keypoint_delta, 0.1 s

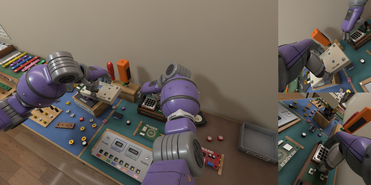R 8 567 452, 0 100 0, -91 0 42, 59, tips 15 8 124, 23 82 126, 7 83 125, -10 40 66. L -184 443 433, -12 99 8, -46 1 -89, 75, tips 14 -3 125, 21 -93 126, 3 -92 125, -13 -91 121. Base. Camera 630, -5 74 68, 100 7 0

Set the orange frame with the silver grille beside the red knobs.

R500500500485500507515500493t500508499i500498500m500496499r500500499 L500500500507499513493500487t500475499i500512501m500508499r500503500 B500500500
